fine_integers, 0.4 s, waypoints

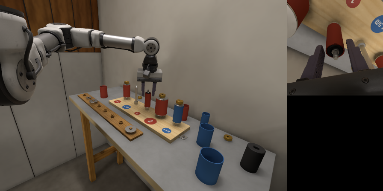R 716 -117 108, 16 7 -98, -43 90 0, 39. Base. Camera 137 -335 327, 86 36 -35, 40 -92 4
71619,-11737,10812,-6560,28960,504,3928,0,0,0

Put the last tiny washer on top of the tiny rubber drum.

71407,-9394,18237,-8043,28950,562,4428,-4,1,0
